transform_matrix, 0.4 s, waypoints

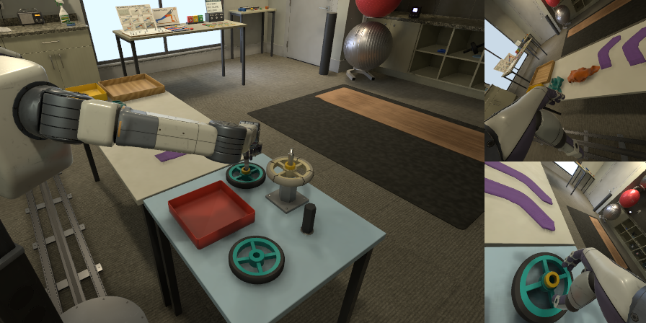R 660 -381 84, 1 0 -100, 96 29 1, 58, tips 15 10 124, 24 83 125, 6 83 125, -10 40 64, -22 40 56. L 404 477 397, 0 0 -100, -100 0 0, 96, tips 15 12 123, 21 -106 124, 4 -106 125, -13 -107 122, -28 -104 102. Base. Camera -328 -791 765, 77 34 -54, 40 -92 0
right matrix: -0.289 0.957 0.007 0.660 0.957 0.289 -0.001 -0.381 -0.003 0.006 -1.000 0.084; gripper: 0.058; thumb: 0.015 0.010 0.124; index: 0.024 0.083 0.125; middle: 0.006 0.083 0.125; ring: -0.010 0.040 0.064; little: -0.022 0.040 0.056
left matrix: -0.001 -1.000 0.000 0.404 -1.000 0.001 0.000 0.477 0.000 0.000 -1.000 0.397; gripper: 0.096; thumb: 0.015 0.012 0.123; index: 0.021 -0.106 0.124; middle: 0.004 -0.106 0.125; ring: -0.013 -0.107 0.122; little: -0.028 -0.104 0.102
base: 0.000 0.000 0.000

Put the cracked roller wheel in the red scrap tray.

right matrix: -0.280 0.960 -0.001 0.633 0.960 0.280 -0.005 -0.457 -0.004 -0.002 -1.000 0.226; gripper: 0.059; index: 0.024 0.082 0.125; ring: -0.010 0.040 0.066; little: -0.021 0.039 0.059
